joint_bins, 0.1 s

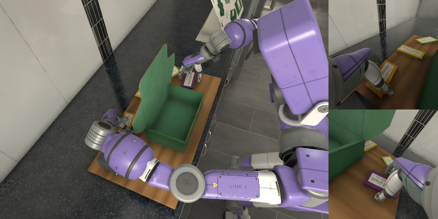R joints 118 86 -75 133 73 -67 57, 453 -267 27, 0 18 -98, 100 -5 -1, 46, tips 15 5 125, 15 88 125, 6 44 74, -10 40 66. L joints 117 15 -65 38 107 -74 -16, 671 26 27, -34 -36 -87, -73 69 0, 64, tips 15 7 124, 15 -100 125, 6 -44 75, -10 -40 66. Torso joints 330. Base. Camera 395 424 732, 16 -57 -81, -98 -22 -4

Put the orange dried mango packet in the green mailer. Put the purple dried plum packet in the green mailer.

128 128 128 128 128 128 128 84 128 133 128 128 124 128 128 128 128 128 128 128 128 128 128 128 128 128 128 128 128 124 128 128 132 128 128 128 128 128 128 128 128 128 128 128
